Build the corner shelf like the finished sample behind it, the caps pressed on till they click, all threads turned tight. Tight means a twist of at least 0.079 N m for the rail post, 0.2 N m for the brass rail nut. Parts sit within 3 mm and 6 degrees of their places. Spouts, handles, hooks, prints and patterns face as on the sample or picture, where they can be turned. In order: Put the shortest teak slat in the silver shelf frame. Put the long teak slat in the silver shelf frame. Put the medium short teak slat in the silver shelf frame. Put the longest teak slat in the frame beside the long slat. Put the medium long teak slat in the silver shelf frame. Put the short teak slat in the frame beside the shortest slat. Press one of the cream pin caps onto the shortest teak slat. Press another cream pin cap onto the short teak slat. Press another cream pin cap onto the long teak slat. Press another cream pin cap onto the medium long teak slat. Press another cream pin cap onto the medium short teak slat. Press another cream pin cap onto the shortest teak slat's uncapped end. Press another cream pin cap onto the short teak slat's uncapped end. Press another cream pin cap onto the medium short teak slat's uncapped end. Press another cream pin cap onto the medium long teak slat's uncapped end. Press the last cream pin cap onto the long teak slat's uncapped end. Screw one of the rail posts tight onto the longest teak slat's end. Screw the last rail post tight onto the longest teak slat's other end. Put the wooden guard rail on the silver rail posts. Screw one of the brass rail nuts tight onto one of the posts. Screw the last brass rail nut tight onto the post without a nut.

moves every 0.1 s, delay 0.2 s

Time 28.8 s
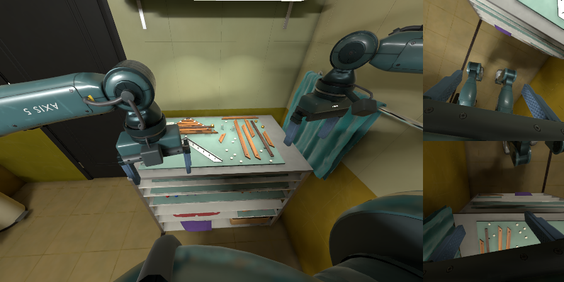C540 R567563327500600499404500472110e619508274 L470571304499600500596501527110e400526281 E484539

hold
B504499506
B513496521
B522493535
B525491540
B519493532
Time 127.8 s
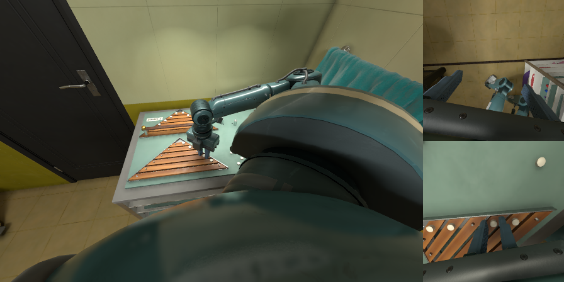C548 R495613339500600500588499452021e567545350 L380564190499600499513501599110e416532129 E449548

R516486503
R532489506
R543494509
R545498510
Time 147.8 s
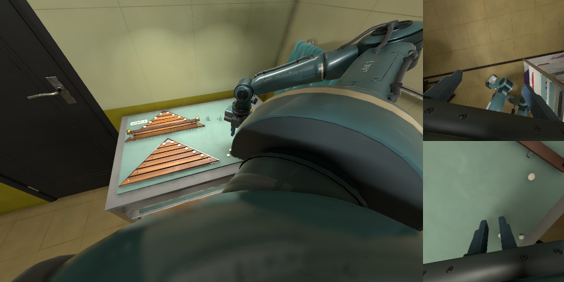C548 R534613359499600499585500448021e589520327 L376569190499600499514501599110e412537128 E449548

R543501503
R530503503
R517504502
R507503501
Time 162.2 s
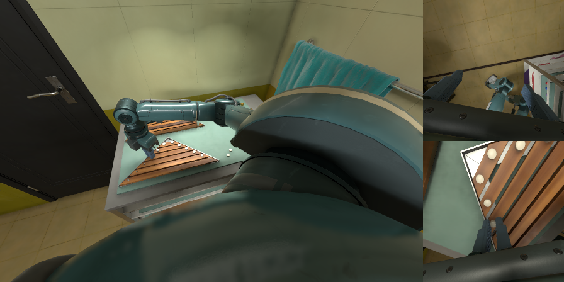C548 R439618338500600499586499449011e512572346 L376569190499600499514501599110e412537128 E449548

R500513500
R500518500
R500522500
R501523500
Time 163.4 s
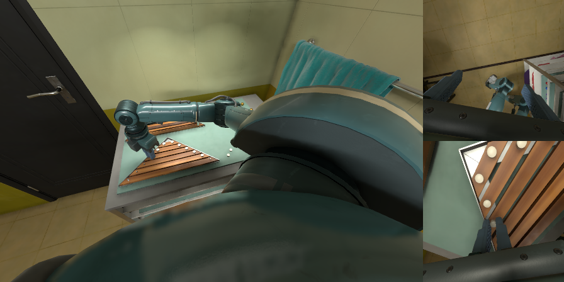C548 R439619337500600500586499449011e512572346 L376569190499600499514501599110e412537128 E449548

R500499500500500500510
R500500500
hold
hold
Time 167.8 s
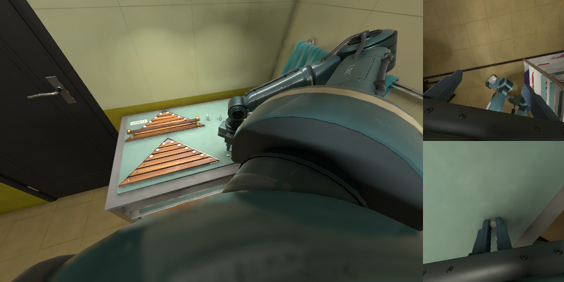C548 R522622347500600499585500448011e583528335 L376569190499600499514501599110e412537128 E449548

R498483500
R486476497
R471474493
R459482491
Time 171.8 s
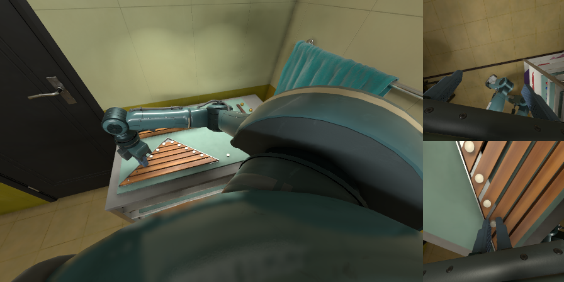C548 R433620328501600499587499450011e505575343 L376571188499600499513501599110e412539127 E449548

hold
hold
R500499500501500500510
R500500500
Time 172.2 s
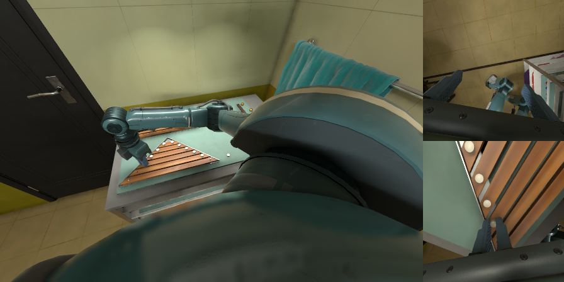C548 R434619329501600499586499449011e506574343 L376569190499600499514501599110e412537128 E449548

R500500500500500500500
hold
hold
R500492500
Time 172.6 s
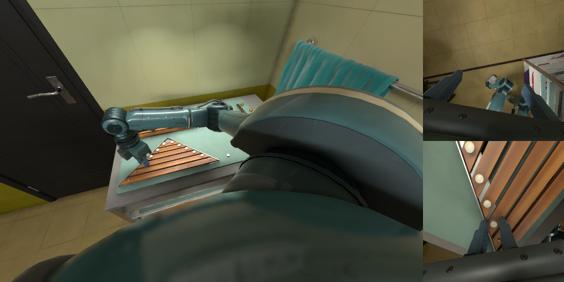C548 R434619329501600500586499449021e506574343 L376569190499600499514501599110e412537128 E449548

R504485501500500500507
R522485504
R542491506
R551496507
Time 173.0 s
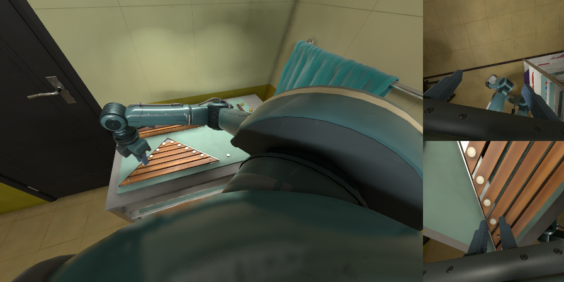C548 R438614330501600500586499449021e510572345 L376569190499600499514501599110e412537128 E449548

R553499508
R554501508
R555501508
R554500508
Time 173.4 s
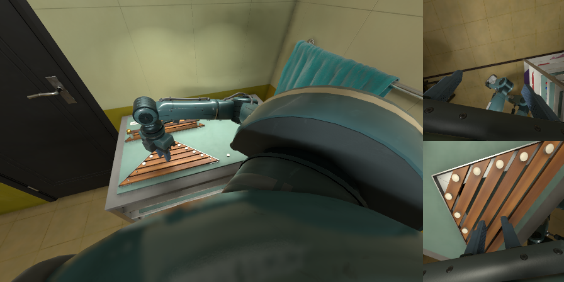C548 R462613333500600500586500449028e533570349 L376569190499600499514501599110e412537128 E449548

R554500508
R555500508
R554500508
R553500508
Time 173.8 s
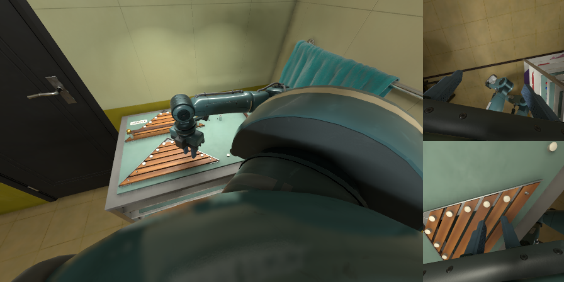C548 R486613335500600500586500449028e559559348 L376569190499600499514501599110e412537128 E449548

R553500508
R550501508
R544501508
R532502505e516468482
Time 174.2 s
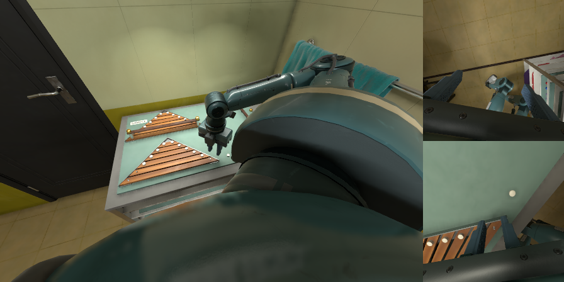C548 R509613338500600499586500448028e580535339 L376569190499600499514501599110e412537128 E449548

R519504503
R508503502
hold
hold
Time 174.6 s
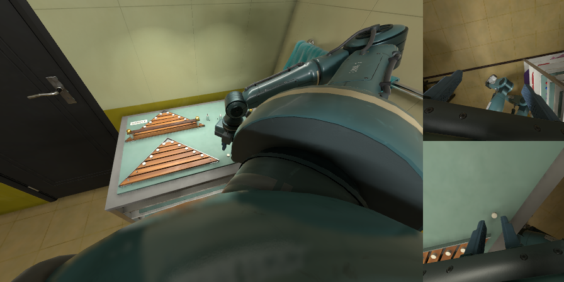C548 R519615340500600499585500448028e584525334 L376569190499600499514501599110e412537128 E449548

R500505500
R500511500
R500515500
R500516500
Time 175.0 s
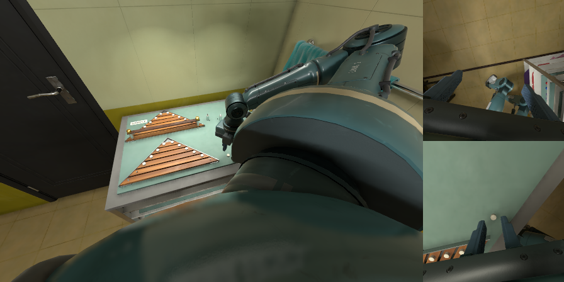C548 R519617340500600499585499448028e584526335 L376569190499600499514501599110e412537128 E449548

R500513500
R499508500
hold
hold
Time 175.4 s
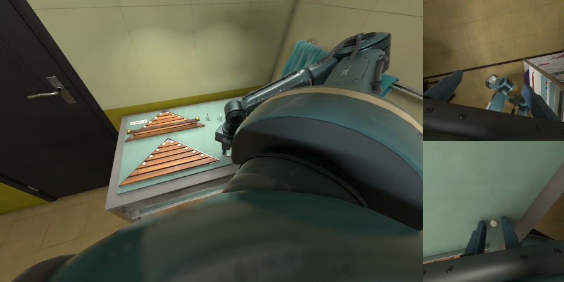C548 R518622340500600499585499448028e582530337 L376569190499600499514501599110e412537128 E449548

R501500500500500500472
hold
hold
hold
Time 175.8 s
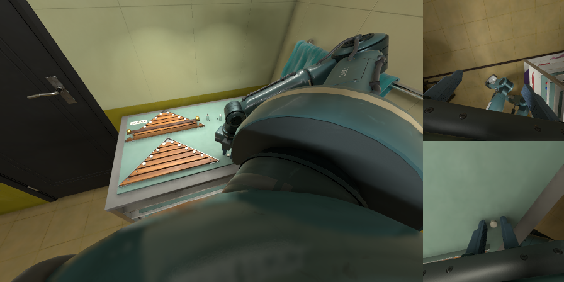C548 R519623340500600499585499448016e582529337 L376569190499600499514501599110e412537128 E449548

hold
hold
hold
hold
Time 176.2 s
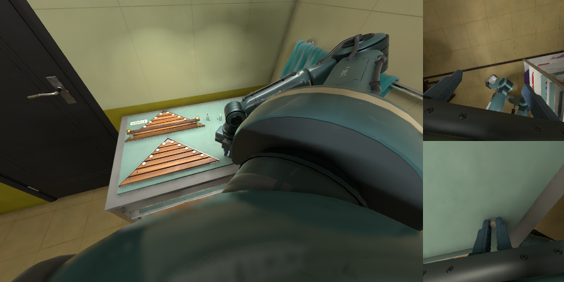C548 R519623340500600499585499448011e582529337 L376569190499600499514501599110e412537128 E449548

R500492500
R497483499
R485475496
R470473493
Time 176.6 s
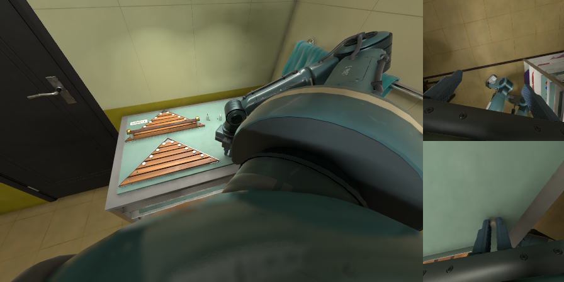C548 R518619340500600500585499448011e583528336 L376569190499600499514501599110e412537128 E449548

R458483490
R451494488
R447499488
R447500487
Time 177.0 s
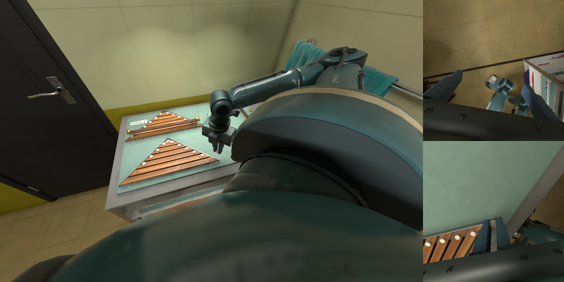C548 R501611336501600499586499449011e574544343 L376569190499600499514501599110e412537128 E449548

R447501487
R447501487
R447501486
R447500486
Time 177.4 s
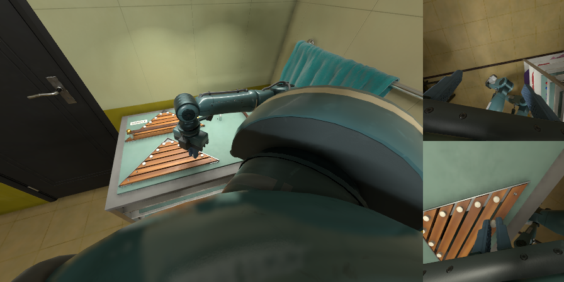C548 R478611331501600499586499449011e549566349 L376569190499600499514501599110e412537128 E449548

R447500487
R447500487e445503496
R448500487e448493496
R449500487e450495491
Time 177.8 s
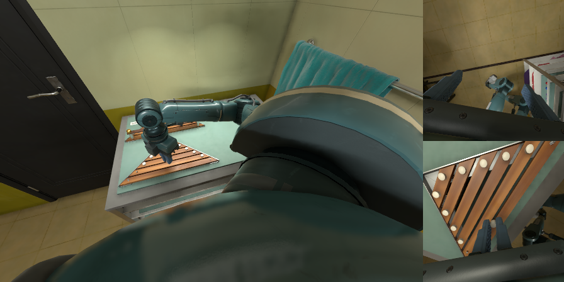C548 R454611325502600500586499449011e523572348 L376569190499600499514501599110e412537128 E449548

R451501488
R458503490
R472507493
R486509497
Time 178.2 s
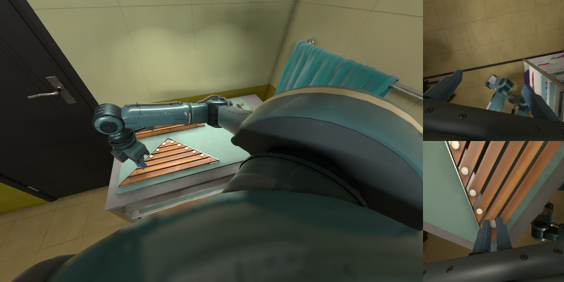C548 R433612321502600500586499449011e502571343 L376569190499600499514501599110e412537128 E449548

R495506499
hold
hold
R501505502
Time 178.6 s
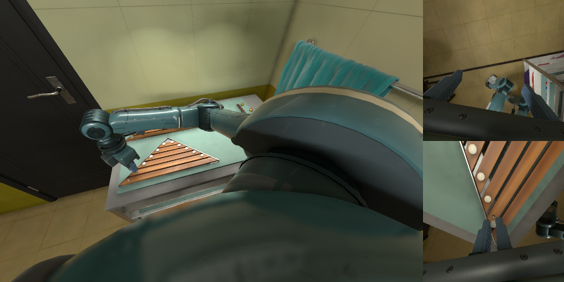C548 R429614320501600500586499449011e499571341 L376569190499600499514501599110e412537128 E449548

R502509503
R502509502
R500507501
R500506500
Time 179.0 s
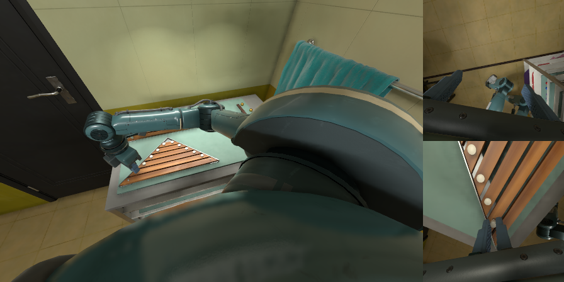C548 R429617321501600500586499449011e500572341 L376569190499600499514501599110e412537128 E449548

R500506499
R500510500
R500515500
R500518500
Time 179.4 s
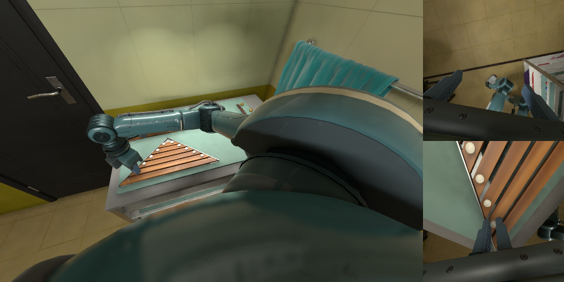C548 R429619321501600500586499449011e500573341 L376569190499600500514501599110e412537128 E449548

R500522500
R500523500
hold
hold
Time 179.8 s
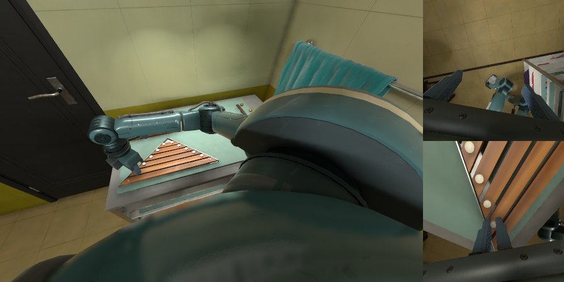C548 R429620320500600500587500451011e499574341 L379570187499600500512500599110e415538127 E449548

R500510500
R500500500
R500498500
hold
